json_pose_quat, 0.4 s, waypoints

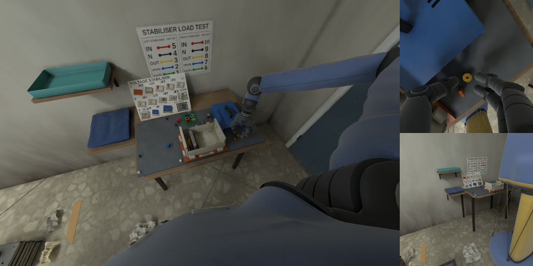R 584 -455 840, -1 0 -100, -71 -70 0, 34, tips 0 -29 177, 15 28 178, -15 27 178. Base. Head -17 53. Camera 127 -31 1580, 58 -18 -80, -30 -96 0
{"arm": {"position": [0.584, -0.455, 0.840], "rotation": [0.001, 0.923, -0.386, -0.005], "gripper": 0.034, "thumb": [0.000, -0.029, 0.177], "index": [0.015, 0.028, 0.178], "middle": [-0.015, 0.027, 0.178]}, "base": [0.000, 0.000, 0.000], "head": [-0.300, 0.918]}

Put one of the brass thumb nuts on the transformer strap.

{"arm": {"position": [0.582, -0.456, 0.812], "rotation": [0.000, 0.924, -0.382, -0.001]}}
